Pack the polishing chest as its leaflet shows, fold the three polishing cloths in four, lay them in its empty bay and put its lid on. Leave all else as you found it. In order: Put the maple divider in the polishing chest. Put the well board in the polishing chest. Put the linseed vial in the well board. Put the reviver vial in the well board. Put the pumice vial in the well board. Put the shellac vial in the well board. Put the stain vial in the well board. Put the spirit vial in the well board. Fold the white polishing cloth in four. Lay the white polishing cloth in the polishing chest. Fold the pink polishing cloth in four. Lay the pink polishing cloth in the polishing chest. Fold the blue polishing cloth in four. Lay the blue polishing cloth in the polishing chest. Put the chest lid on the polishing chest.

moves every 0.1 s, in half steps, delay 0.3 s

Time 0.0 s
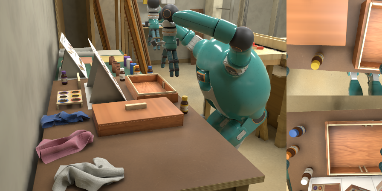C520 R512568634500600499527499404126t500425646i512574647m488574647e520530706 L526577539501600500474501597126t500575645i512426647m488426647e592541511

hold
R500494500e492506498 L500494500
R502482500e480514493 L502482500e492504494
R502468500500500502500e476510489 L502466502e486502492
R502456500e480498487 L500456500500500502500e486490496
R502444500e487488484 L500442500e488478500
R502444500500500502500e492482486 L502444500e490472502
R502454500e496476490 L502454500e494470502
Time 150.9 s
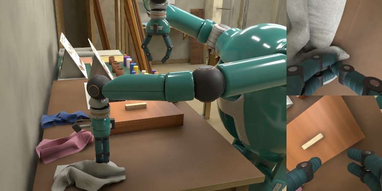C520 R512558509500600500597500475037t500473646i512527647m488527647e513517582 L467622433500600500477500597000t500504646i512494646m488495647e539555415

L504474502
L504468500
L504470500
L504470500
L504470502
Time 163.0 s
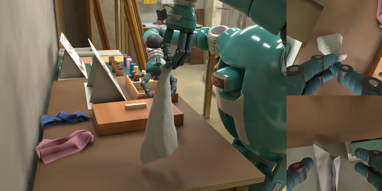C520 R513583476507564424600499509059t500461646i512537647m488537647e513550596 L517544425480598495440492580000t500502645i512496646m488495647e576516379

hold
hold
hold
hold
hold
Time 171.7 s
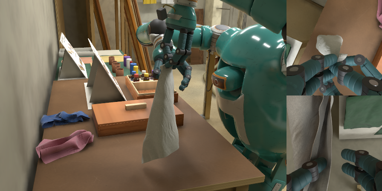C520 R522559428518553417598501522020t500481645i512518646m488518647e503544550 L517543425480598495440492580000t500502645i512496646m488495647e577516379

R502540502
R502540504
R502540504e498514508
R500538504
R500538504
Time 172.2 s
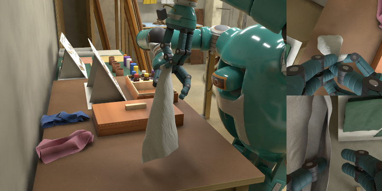C520 R522568429519553417597500523020t500481645i512518646m488518647e503550551 L517543425480598495440492580000t500502645i512496646m488495647e577516379

R502538504
R502542504
R502540502
R500538502
R500538504
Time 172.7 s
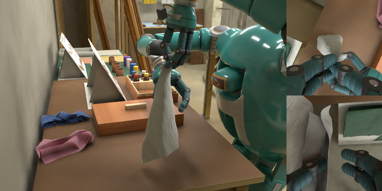C520 R522578430519553417597500523020t500481645i512518646m488518647e503555553 L517543425480598495440492580000t500502645i512496646m488495647e577516379

R500532504
R502522502
R500510500
R500504500
hold
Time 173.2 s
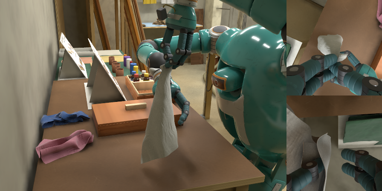C520 R522588431519552417597500523020t500481645i512518646m488518647e503561554 L517543425480598495440492580000t500502645i512496646m488495647e577516379

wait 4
Rt500504500i500496500m500494499
hold
Ri500496500
Rt500504500i500495500m500495500
Rt500504500m500496500
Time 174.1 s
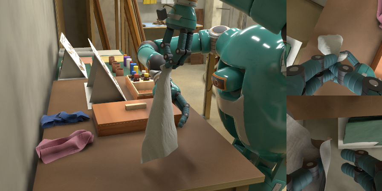C520 R522589431519553417597500523015t500483645i512516646m488515647e504561554 L517543425480598495440492580000t500502645i512496646m488495647e577516379

Rt500504500i500495500m500496500
Rt500504500i500495500m500495500
Rt500504500i500495500
Rt500504500i500495500m500495500
Rt500504500i500495500m500495500
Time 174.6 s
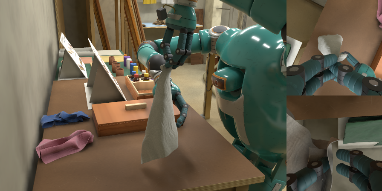C520 R522589431519553417597500523002t500489645i512509647m488508646e504561554 L517543425480598495440492580000t500502645i512496646m488495647e577516379

Rt500504500i500495500m500495500
Rt500504500i500495500m500495500
Rt500505500
Rt500507497i500494497m500493497
Rt500518491i500485493m500485493
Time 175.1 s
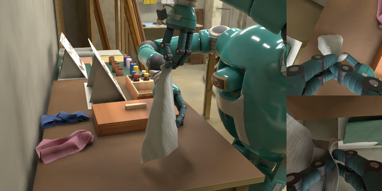C520 R522589431519553417597500523000t500492647i512504648m488504648e504561554 L517543425480598495440492580000t500502645i512496646m488495647e577516379

Rt500526484i500478488m500478488
Rt500528483i500477488m500477487
hold
hold
hold
hold
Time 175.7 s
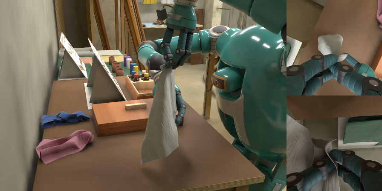C520 R522589431519553417597500523000t500494646i512501647m488503647e504561554 L517544425480598495440492580000t500502645i512496646m488495647e577516379

hold
R496498506504500500500 L500500500500494500500
R494496512506500502500 L498500498502490500500
R491494516506500502500 L498498498502488500500
R493494518508502502500 L498500498502486502500
R491492520508502504500 L498500498504484502500
R491490520508502504500i500480488 L498500498504484500500
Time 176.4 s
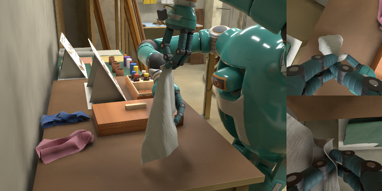C520 R521588432519555419597501523000t500494646i512501647m488503647e503559555 L517544425480598494436491577000t500502645i512496646m488495647e577516379

R491490520510502504500 L498500498504484500500
R489488520510502504500 L496500498504482502500
R487486522510500504500 L496500496504480502500
R489484522512500504500 L498500496504480500500
R487482522512502504500 L498500496504478500500
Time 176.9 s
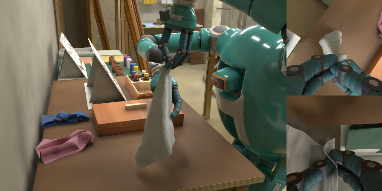C520 R519586438515563424598503521000t500494646i512501646m488502647e503553558 L516544424480598495425488564000t500502645i512496646m488496647e577516379

R487482522512504504500 L496500496504478502500
R487482522512502504500 L496500498504476502500
R487480522512502506500e502462506 L498500498506476502500
R487480522512502506500 L498500496506476500500
R487478522514502506500 L496500496506476500500
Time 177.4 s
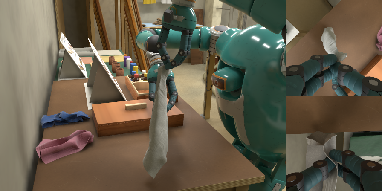C520 R516582444511570430598504520000t500494646i512501646m488502647e502546560 L515544423480598494414485549000t500502645i512495646m488496647e577515379

R485480521514502504500 L496504496504476502500
R485480519514502506500 L496504496504476502500
R487482520514502506500 L496508496506474502500
R487482518514502506500 L496510496506474502500e506496498
R485486517514504504500 L496512496506474500500
